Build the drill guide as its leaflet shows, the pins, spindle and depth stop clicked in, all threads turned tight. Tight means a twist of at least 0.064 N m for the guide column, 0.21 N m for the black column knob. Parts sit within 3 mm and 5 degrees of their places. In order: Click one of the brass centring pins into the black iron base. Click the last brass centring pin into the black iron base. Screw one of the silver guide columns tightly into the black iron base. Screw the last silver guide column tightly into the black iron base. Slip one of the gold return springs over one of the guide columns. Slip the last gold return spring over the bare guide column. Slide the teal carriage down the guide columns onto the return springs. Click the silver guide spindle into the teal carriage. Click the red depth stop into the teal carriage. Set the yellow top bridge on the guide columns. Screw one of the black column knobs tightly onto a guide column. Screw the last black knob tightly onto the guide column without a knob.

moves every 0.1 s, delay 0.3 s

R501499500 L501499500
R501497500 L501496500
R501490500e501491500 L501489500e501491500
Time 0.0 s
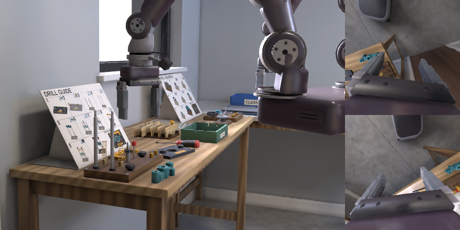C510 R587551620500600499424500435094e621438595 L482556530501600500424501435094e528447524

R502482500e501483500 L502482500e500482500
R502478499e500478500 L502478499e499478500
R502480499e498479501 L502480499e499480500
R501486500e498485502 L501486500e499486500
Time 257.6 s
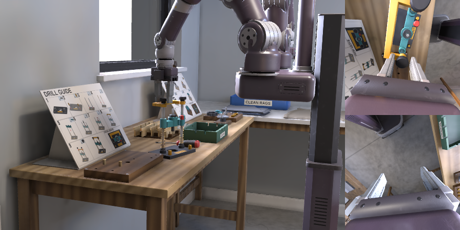C510 R625541733499600500418499558094e608432690 L495562660500600501593500464042e527455624

L500500499501464500460
L501500499501486500469
hold
L501500499500504500500
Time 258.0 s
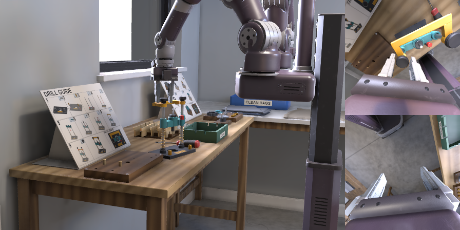C510 R624541733499600500418499558094e608432690 L495562660500600500590500544031e527454624

L501500499500525500500
L501500499500548500500
L501500499500559500500
L501500499499561500500
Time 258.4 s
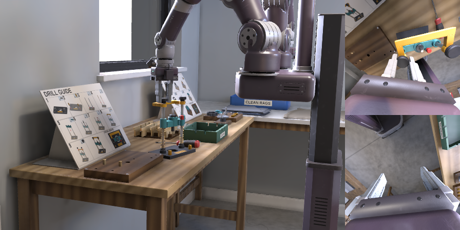C510 R624541733499600500418499558094e608432690 L495562660500600500590500543031e527454624

L501500499499560500500
L501500499500561500500
L501500499500561500500
L501500499499561500500
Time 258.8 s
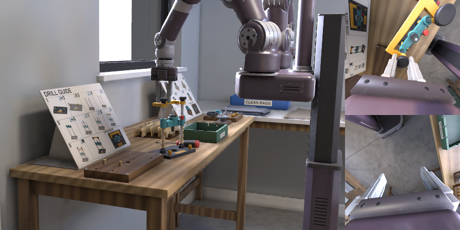C510 R624541733499600500418499558094e608432690 L495562660500600500592500461031e527454624

L501500499499560500500
L501500498499560500500
L501500498499561500500
L501500498499561500500
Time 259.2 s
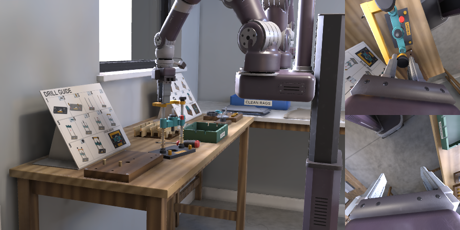C510 R624541733499600500418499558094e608432690 L495562660500600500527500404031e527454624

L501500498499561500500
L501500498499561500500
L501500498499561500500
L501500499499561501500
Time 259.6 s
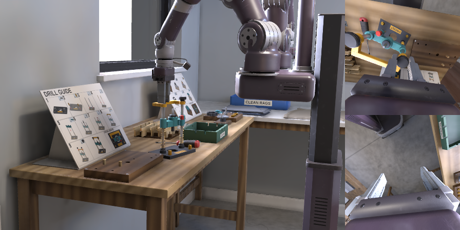C510 R624541733499600500418499558094e608432690 L495562660500600501442501418031e527454624

L501500499499560501500
L501500499499561501500
L501500499500561501500
L501500499500561500500
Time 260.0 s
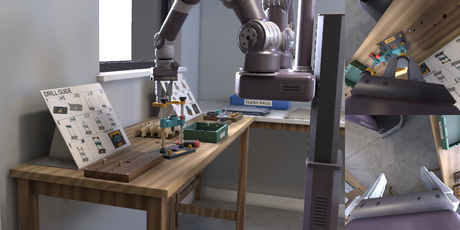C510 R624541733499600500418499558094e608432690 L495562660501600500400501493031e527455625

L501500499500561500500
L501500499500561500500
L501500499500561500500
L501500499500561500500
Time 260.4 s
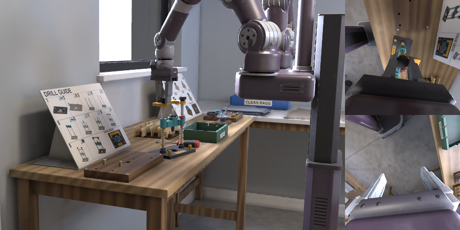C510 R624541733499600500418499558094e608432690 L495562660500600499433501574031e527455625

L501500499500560500500
L501500499500556500512
L501500499500536500500
L500500499500514500500
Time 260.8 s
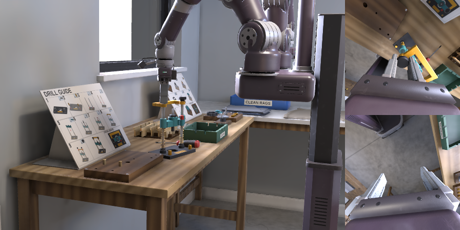C510 R624541733499600500418499558094e608432690 L495562660500600500515500599031e527455625

hold
hold
L500499498
hold
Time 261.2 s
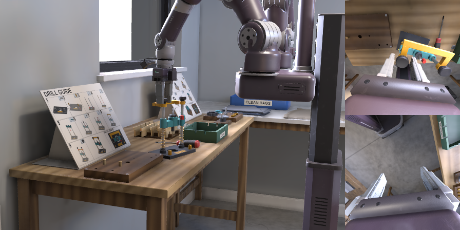C510 R625541733499600500418499558094e608432690 L495563660500600500555500583043e527455625

hold
hold
L500499499500476500500
L500499499500451501500
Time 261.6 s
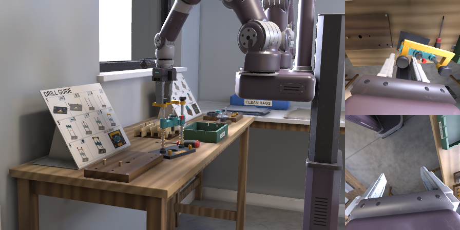C510 R625541733499600500418499558094e608432690 L495562660500600500555500584043e527455625

L501499499501440501500
L501499498501439500500
L500499498501439500500
L500499499500439500500
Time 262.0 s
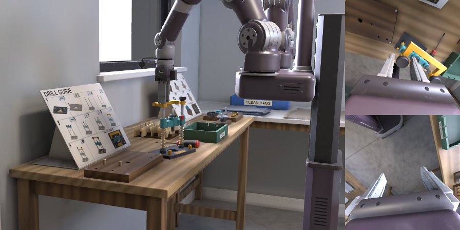C510 R624541733499600500418499558094e608432690 L495562660499600500502500600043e527454625

L501499499500440500500
L501500499500439500500
L500500499501439500500
L500499499501440500500
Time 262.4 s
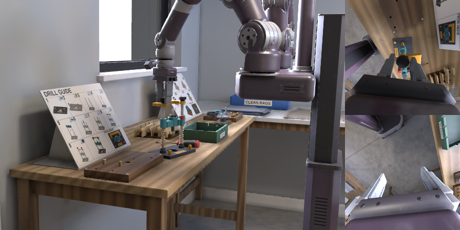C510 R624541733499600500418499558094e608432690 L495562660500600499423500564043e527455625

L500499498501440500500
L500499498500439500500
L500499499500439500500
L500499499501440500500
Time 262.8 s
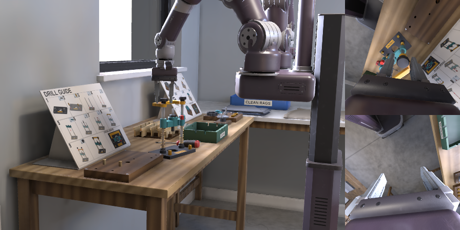C510 R624541733499600500418499558094e608432690 L495562660500600500402500481043e527455624

L500500499501440500500
L501500499501439500500
L501499499501439500500
L500499499501439500500
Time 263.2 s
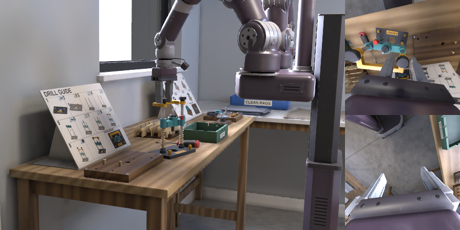C510 R625541733499600500418499558094e608432690 L495562660500600500454500411043e527455624

L500499498500439500500
L500500498500440500500
L500499499501439500500
L500499499501439500500
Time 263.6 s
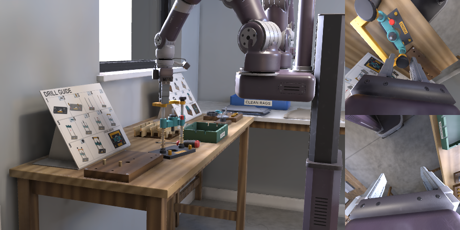C510 R625541733499600500418499558094e608432690 L495562660500600500540500409043e527455624

L500499499501439500500
L501500499500440500500
L501500499500440500500
L500499499501444500460
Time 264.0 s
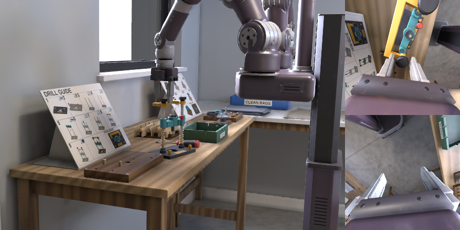C510 R624541733499600500418499558094e608432690 L495562660500600500597500474043e527455624

L500499498501464501460
L500499498500486500460
hold
L501499498500504500500
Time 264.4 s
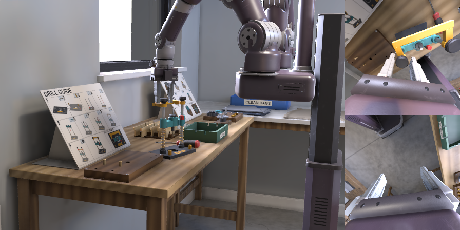C510 R624541733499600500418499558094e608432690 L495562660500600501589500546031e527454624

L501500498500525500500
L501500499500548500500
L501500499500559500500
L501500498500560500500
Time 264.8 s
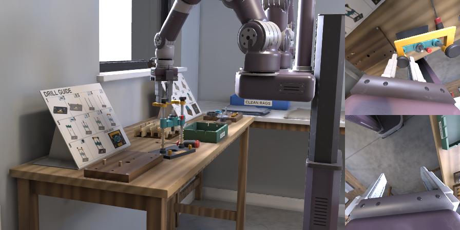C510 R624541733499600500418499558094e608432690 L495562660500600500593500536031e527455624

L501500498500561500500
L501500498499561501500
L501500499500561501500
L501500499500561500500
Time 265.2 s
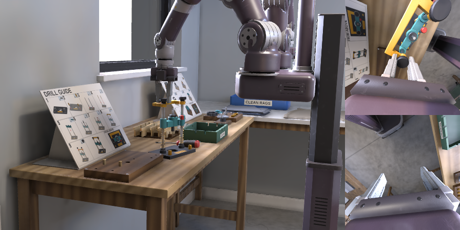C510 R624541733499600500418499558094e608432690 L495562660501600501587500451031e527455624

L501500499500561500500
L501500499500561500500
L501500499499560500500
L501500499499561500500
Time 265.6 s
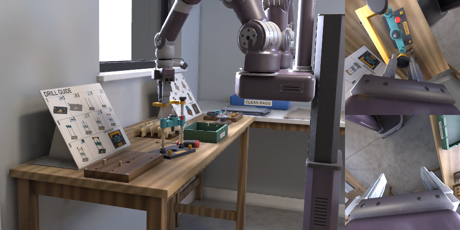C510 R624541733499600500418499558094e608432690 L495562660500600500516500401031e527455624

L501500499499561500500
L501500499499560500500
L501500499499561500500
L501500499499561500500
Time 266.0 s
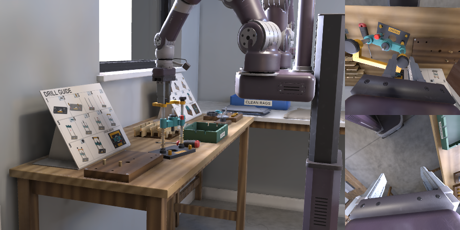C510 R624541733499600500418499558094e608432690 L495562660500600500433500425031e527455624

L501500499499561500500
L501500499500561500500
L501500499500561500500
L501500499500560500500
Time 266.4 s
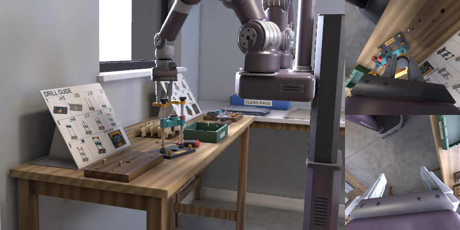C510 R624541733499600500418499558094e608432690 L495562660501600499400501504031e527455625

L501500499500560500500
L501500499500561500500
L501500499500561500500
L501500499500561500500
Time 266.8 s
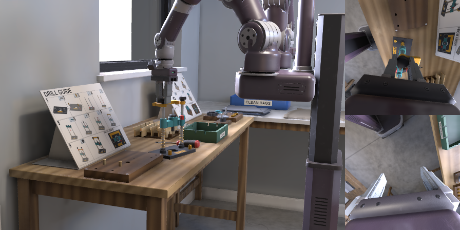C510 R624541733499600500418499558094e608432690 L495563660500600500441500581031e527455625

L501500499500561500500
L502500499500557500511
L501500499500536500500
L501499499500513500500
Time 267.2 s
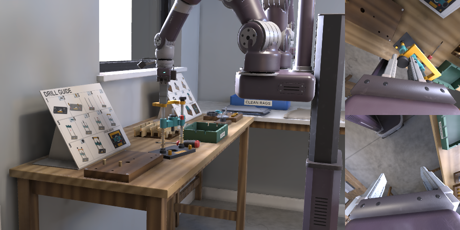C510 R624541733499600500418499558094e608432690 L495563660500600500526500597031e527455625

hold
hold
hold
L499499498500477501500
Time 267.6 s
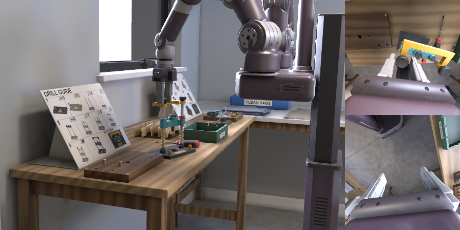C510 R625541733499600500418499558094e608432690 L495563660500600500555500583042e527455625

L499499499500453501500
L500499499501444500500
L500500498501443500500
L500500498500442500500
L500499498500442500500
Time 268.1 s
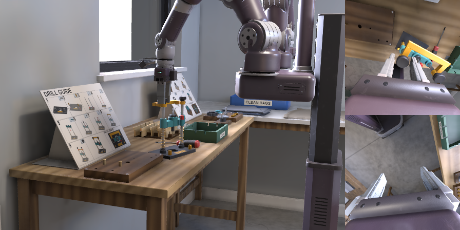C510 R625541733499600500418499558094e608432690 L495563660499600500515501599042e527455625

L500499499501442500500
L500499499501443500500
L501499499500443500500
L501499499500443500500
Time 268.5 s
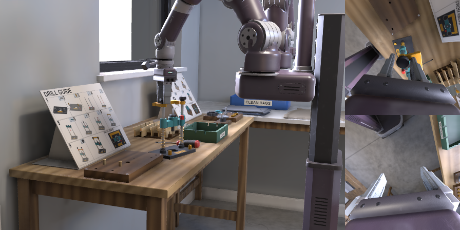C510 R624541733499600500418499558094e608432690 L495563660500600499436500577042e527455624

L500500499500442500500
L500500498501442500500
L500499498501443500500
L500499498501443500500
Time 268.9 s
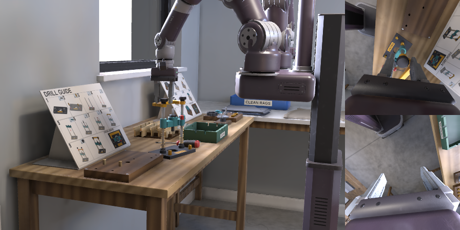C510 R625541733499600500418499558094e608432690 L495563660500600499400500503042e527455625

L500499499500442500500
L501500499500443500500
L501500499501443500500
L500499499501442500500
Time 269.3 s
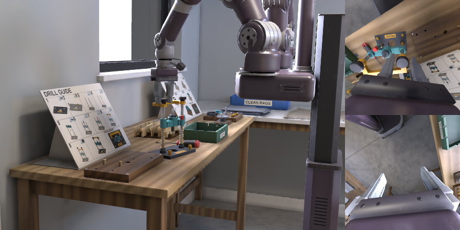C510 R624541733499600500418499558094e608432690 L495563660500600500432500427042e527455624

L500499499501443500500
L500499499501443500500
L500499499500442500500
L500499499500442500500
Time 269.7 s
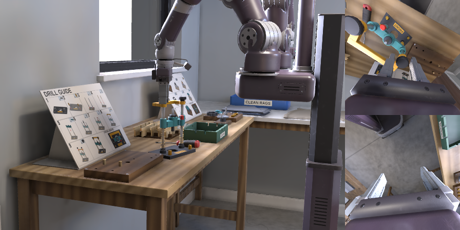C510 R625541733499600500418499558094e608432690 L495563660500600500509500400042e527455624

L501500499501443500500
L501500498501443500500
L500499498501443500500
L500499498500446500481
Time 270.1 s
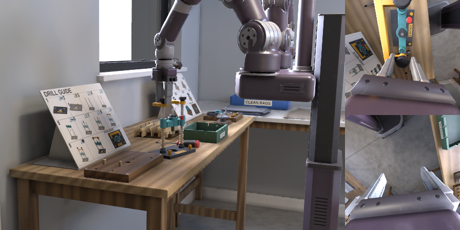C510 R624541733499600500418499558094e608432690 L495563660500600500580500440042e527455624

L500499499500466500500
L500500499500487500500
hold
L500500499500504501500
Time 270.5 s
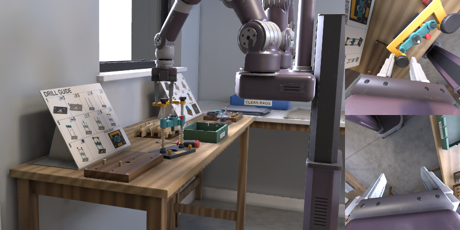C510 R624541733499600500418499558094e608432690 L495563660500600500599500515031e527455624

L500500499500524500500
L500500499500545500500
L501500499500555500500
L501500499500557500500
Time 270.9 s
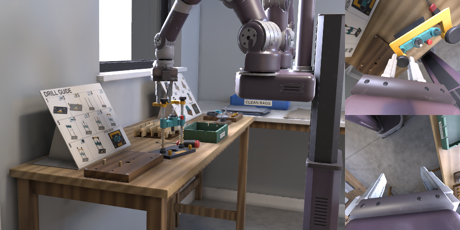C510 R625541733499600500418499558094e608432690 L495563660500600500599500513031e527455624

L501500499500558500500
L501500499500557500500
L501500499500557500500
L501500499500558500500
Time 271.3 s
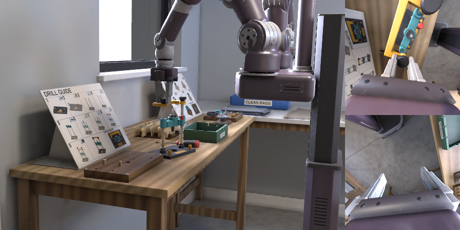C510 R624541733499600500418499558094e608432690 L495563660500600500579500439031e527455624

L501500499500558500500
L501500498500558500500
L501500498500557500500
L501500498500557500500
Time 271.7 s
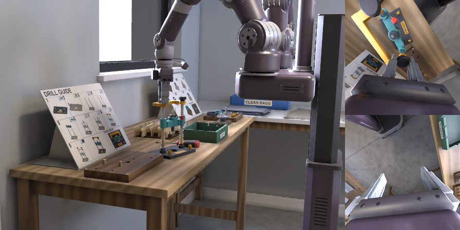C510 R624541733499600500418499558094e608432690 L495563660501600500506500400031e527455624

L501500498500557500500
L501500498499557500500
L501500498499558500500
L501500498500558500500
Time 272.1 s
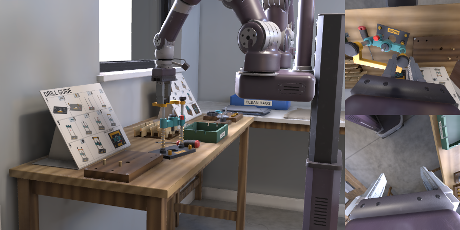C510 R624541733499600500418499558094e608432690 L495563660501600500430500429031e527455624

L501500498500558500500
L501500498500558500500
L500500498499558500500
L500500498499558500500
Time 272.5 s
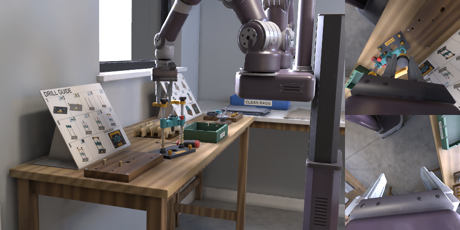C510 R624541733499600500418499558094e608432690 L495563661500600500400500505031e527455625

L500500498500558500500
L500500498500558500500
L500500498500559500500
L500500498500559500500
